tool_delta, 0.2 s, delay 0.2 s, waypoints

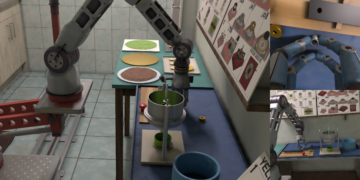R 199 646 1247, -1 100 0, -13 0 99, 10, tips 18 -13 146, 18 13 146, -18 6 143, -18 -6 143. Camera 675, 1 42 91, 100 -2 0

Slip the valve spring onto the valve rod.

R500499485500500500490t500511496i500486494m500492496r500508496
